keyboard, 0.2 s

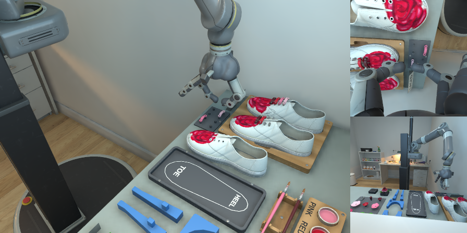R 114 547 730, 4 100 -2, -80 4 60, 12, tips 0 -19 158, 30 124 158, 0 16 160, -30 124 158. Base. Camera 645, -3 63 77, 100 5 0

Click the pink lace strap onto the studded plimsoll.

> a31 f23 w14 j1 index 0 1 -1 ring 0 0 -1
